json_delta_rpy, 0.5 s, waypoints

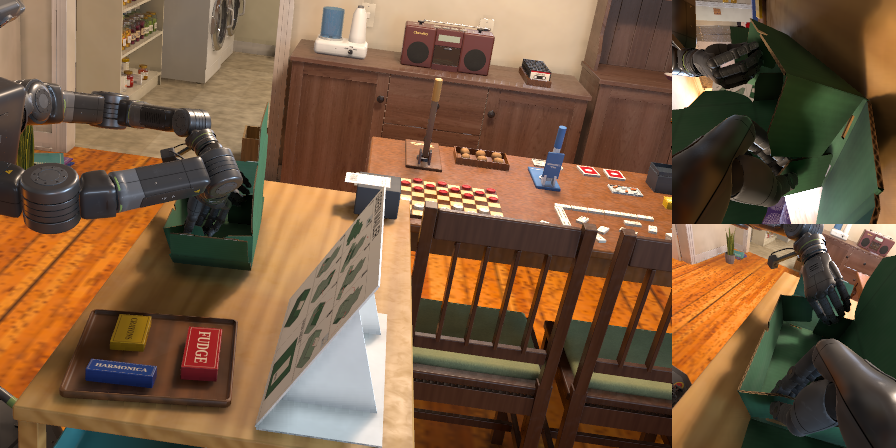R 511 105 73, -33 -1 -94, -15 99 4, 0, tips 14 34 124, 21 46 124, 4 49 126, -13 52 123, -27 49 109. L 531 343 62, 75 13 -65, -21 98 -4, 0, tips 16 -39 124, 21 -52 125, 4 -53 125, -12 -45 119, -28 -50 110. Base. Camera 1125 -1404 779, -19 91 -38, 96 25 12

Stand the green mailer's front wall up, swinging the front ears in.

{"right": {"position": {"x": 20.2, "y": -1.7, "z": -14.2}, "rotation": {"roll": 0.2, "pitch": -3.6, "yaw": 4.0}, "thumb": {"thumb_x": 1.8, "thumb_y": 13.8, "thumb_z": -4.0}, "index": {"index_x": 0.0, "index_y": -1.0, "index_z": 0.0}, "middle": {"middle_x": 0.0, "middle_y": -3.0, "middle_z": -2.0}, "ring": {"ring_x": 1.0, "ring_y": -6.0, "ring_z": -2.9}, "little": {"little_x": 0.1, "little_y": 0.0, "little_z": 0.0}}, "left": {"position": {"x": -0.7, "y": 2.2, "z": -13.3}, "rotation": {"roll": -0.4, "pitch": 2.2, "yaw": 0.2}, "thumb": {"thumb_x": 0.0, "thumb_y": -15.7, "thumb_z": -5.9}, "index": {"index_x": -0.6, "index_y": 9.5, "index_z": -3.9}, "middle": {"middle_x": 0.5, "middle_y": 2.8, "middle_z": -0.7}, "ring": {"ring_x": -0.3, "ring_y": -3.1, "ring_z": 2.8}, "little": {"little_x": 0.1, "little_y": 0.0, "little_z": 0.0}}}
